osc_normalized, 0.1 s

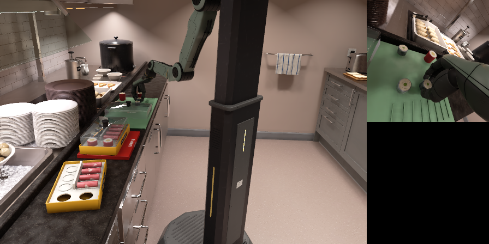R 713 -71 926, 0 0 -100, 98 22 0, 27, tips 19 34 149, 31 80 150, 8 80 150, -13 48 76. Base. Camera -826 1032 1510, 66 -65 -37, -70 -72 2

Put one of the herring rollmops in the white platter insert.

[0.000, 0.000, 0.000, 0.000, 0.000, 0.000, 0.79, 0.000, 0.000, 0.000, 0.000, 0.000, 0.000, 0.000, 0.000, 0.000, 0.000, 0.000, 0.000, 0.000, 0.000, 0.000]
